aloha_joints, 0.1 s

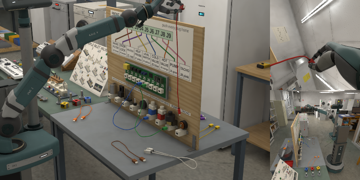R joints -68 31 43 -2 -25, 344 715 746, 58 77 -27, -19 45 87, 5, tips 17 32 124, 19 59 126, 7 45 62. Torso joints 668. Base. Camera 1600 -596 995, -72 61 -33, 64 77 -1
[-1.194, 0.539, 0.746, -0.030, -0.440, 0.05, 0.017, 0.032, 0.124, 0.019, 0.059, 0.126, 0.007, 0.045, 0.062, 0.668, 0.000, 0.000, 0.000]

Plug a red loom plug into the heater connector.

[-1.194, 0.538, 0.747, -0.030, -0.439, 0.00, 0.020, 0.051, 0.118, 0.019, 0.040, 0.118, 0.007, 0.045, 0.062, 0.668, 0.000, 0.000, 0.000]
